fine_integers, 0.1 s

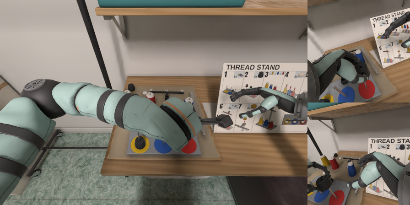R 459 -258 1005, 8 76 -64, 99 -11 0, 60, tips 13 3 105, 18 75 105, 3 76 105. L 435 -135 957, 4 -54 -84, -100 -7 0, 34, tips 13 -15 104, 18 -61 105, 3 -63 106. Base. Head 0 31. Camera 209 -2 1272, 70 0 -71, 0 -100 0
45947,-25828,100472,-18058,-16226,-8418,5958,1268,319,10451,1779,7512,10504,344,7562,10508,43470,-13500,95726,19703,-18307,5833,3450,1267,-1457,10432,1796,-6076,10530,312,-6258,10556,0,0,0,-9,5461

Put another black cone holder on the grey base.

45937,-25831,100479,-18062,-16230,-8413,6027,1298,332,10385,1771,7566,10589,348,7584,10510,43498,-13487,95258,19769,-18416,5839,1971,1358,-2474,10286,1720,-5367,10405,335,-5754,10442,8,-13,1,-6,5462
